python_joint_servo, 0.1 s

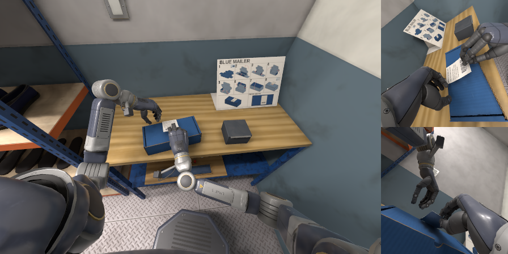R joints 7 28 -89 89 -79 -58 101, 461 163 122, 83 40 -40, 38 14 92, 0, tips 15 40 123, 23 51 125, 6 52 124, -10 43 56, -22 42 51. L joints 50 46 -38 95 60 -99 -33, 498 265 127, 0 0 -100, -70 72 0, 21, tips 15 -29 125, 21 -65 125, 4 -65 125, -13 -66 122, -28 -68 109. Torso joints 532. Base. Camera 109 15 589, 63 11 -77, 17 -99 0
right.servo_j([0.129, 0.485, -1.557, 1.552, -1.370, -1.018, 1.771])
right.gripper.move(0.000)
right.move_thumb(0.015, 0.040, 0.123)
right.move_index(0.023, 0.051, 0.125)
right.move_middle(0.006, 0.052, 0.124)
right.move_ring(-0.010, 0.043, 0.056)
right.move_little(-0.022, 0.042, 0.051)
left.servo_j([0.868, 0.811, -0.661, 1.656, 1.043, -1.730, -0.576])
left.gripper.move(0.021)
left.move_thumb(0.015, -0.029, 0.125)
left.move_index(0.021, -0.065, 0.125)
left.move_middle(0.004, -0.065, 0.125)
left.move_ring(-0.013, -0.066, 0.122)
left.move_little(-0.028, -0.068, 0.109)
torso.move(0.532)
base.move(0.000, 0.000, 0.000)

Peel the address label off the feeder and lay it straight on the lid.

right.servo_j([0.168, 0.445, -1.583, 1.567, -1.336, -1.000, 1.730])
right.move_thumb(0.015, 0.046, 0.121)
right.move_index(0.022, 0.048, 0.123)
right.move_middle(0.005, 0.050, 0.122)
right.move_ring(-0.010, 0.042, 0.056)
left.servo_j([0.867, 0.812, -0.661, 1.655, 1.043, -1.729, -0.575])
left.move_thumb(0.015, -0.029, 0.124)
left.move_index(0.021, -0.065, 0.126)
left.move_ring(-0.013, -0.065, 0.121)
